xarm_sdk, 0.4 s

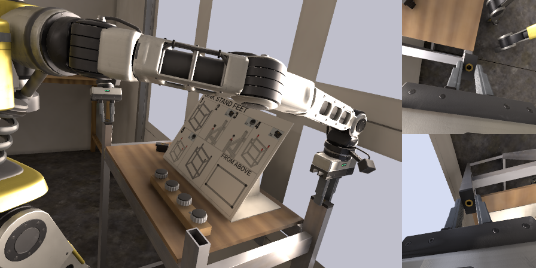R 375 -674 94, 0 0 -100, -83 56 0, 25. L 460 128 97, -21 -31 -93, -83 56 0, 25. Base. Camera -346 -613 421, 88 37 -30, 42 -89 14
right.set_servo_cartesian([375.2, -673.8, 94.3, 179.9, 0.2, -124.2])
right.set_gripper_position(191)
left.set_servo_cartesian([460.2, 128.1, 97.2, 179.9, -22.1, -123.9])
left.set_gripper_position(191)
base.move(0.0, 0.0, 0.0)

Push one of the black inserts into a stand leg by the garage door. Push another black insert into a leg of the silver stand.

right.set_servo_cartesian([376.0, -673.3, 93.3, 179.9, 0.2, -123.7])
right.set_gripper_position(358)
left.set_servo_cartesian([461.0, 128.5, 96.2, 180.2, -21.7, -124.0])
left.set_gripper_position(398)
